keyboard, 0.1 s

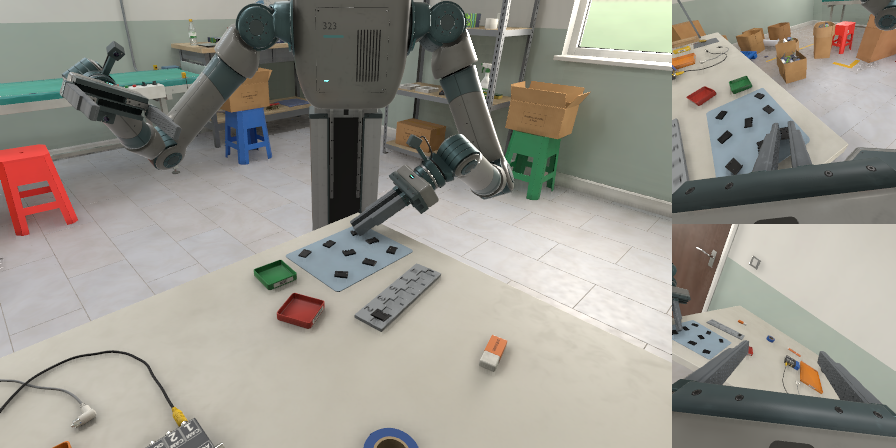R -339 180 707, 67 14 -73, -63 -41 -66, 128. L 53 425 794, -81 55 -21, -25 0 97, 15. Camera 1245, 0 47 88, 100 -1 0

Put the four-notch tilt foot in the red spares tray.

L> a1 r5 w1 x14
